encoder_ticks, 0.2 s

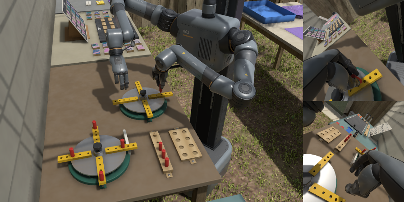R joints 92 93 -91 133 99 -40 3, 500 -161 169, 0 0 -100, 59 80 0, 31, tips 17 23 124, 26 71 125, 6 70 125, -13 40 67. L joints 58 40 -56 130 95 -75 -31, 320 -71 115, 0 1 -100, 58 82 1, 7, tips 16 -34 124, 24 -56 126, 6 -59 125, -14 -43 56. Torso joints 568. Base. Camera 1271 655 871, -62 -52 -58, -64 77 0
3100,3112,1013,3560,3173,1598,2084,31,17,23,124,26,71,125,6,70,125,-13,40,67,2707,2499,1414,3524,3133,1196,1696,7,16,-34,124,24,-56,126,6,-59,125,-14,-43,56,568,0,0,2048

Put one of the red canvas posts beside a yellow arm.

3099,3112,1013,3560,3174,1599,2083,32,17,22,124,25,70,125,6,70,125,-13,40,67,2704,2497,1412,3527,3129,1201,1702,0,18,-48,120,23,-47,123,6,-54,123,-13,-43,56,568,0,0,2048
